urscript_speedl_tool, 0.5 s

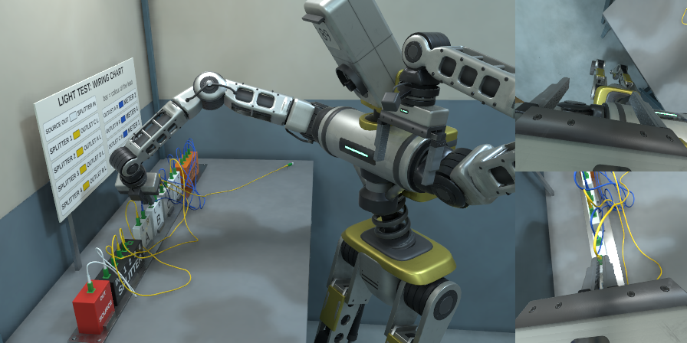R -335 605 1239, 7 81 58, 99 1 -13, 7. L 258 339 809, -10 100 0, -50 -5 86, 110. Base. Camera 726, -1 39 92, 100 3 0

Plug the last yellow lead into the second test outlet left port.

speedl(in_tool([-0.012, 0.000, 0.017, 0.00, 0.00, 0.00]), a=5) # right
rq_move(254) # right
speedl(in_tool([0.000, 0.000, 0.000, 0.00, 0.00, 0.00]), a=5) # left
rq_move(0) # left
set_base([0.000, 0.000, 0.000])
